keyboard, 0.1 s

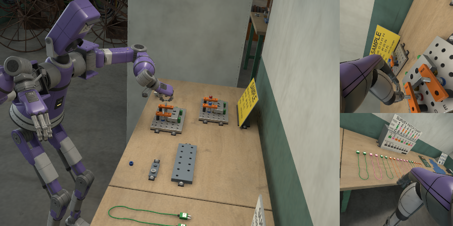R -402 636 988, 0 100 0, 64 0 -77, 96, tips 15 -12 123, 21 106 124, 4 106 125, -13 107 122. L 39 825 1649, 8 83 55, -100 7 4, 11, tips 15 -28 124, 15 -63 126, 7 -44 67, -10 -41 60. Base. Camera 954, 3 48 88, 100 -7 0

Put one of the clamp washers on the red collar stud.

L> f4 w9 i2 e1 x11
